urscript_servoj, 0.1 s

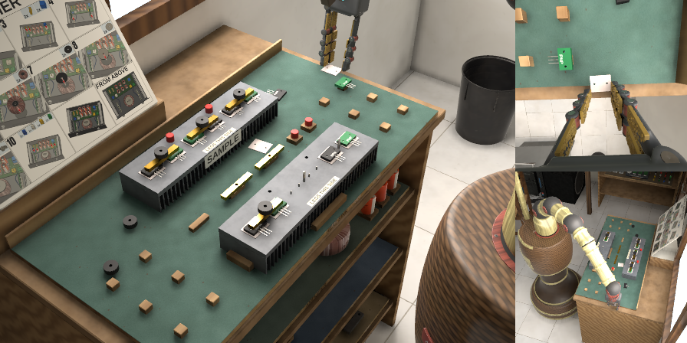R joints 90 50 23 53 9 60 49, 72 -738 34, 13 9 -99, 59 -80 0, 38. Torso joints 218. Base. Camera 616 502 890, -20 -72 -67, -96 28 -2
servoj([1.5630, 0.8733, 0.4007, 0.9164, 0.1485, 1.0409, 0.8617])
rq_move(182)
set_torso([0.218])
set_base([0.000, 0.000, 0.0000])

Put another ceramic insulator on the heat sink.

servoj([1.5586, 0.8296, 0.4018, 0.9444, 0.1439, 1.0590, 0.8446])
rq_move(187)
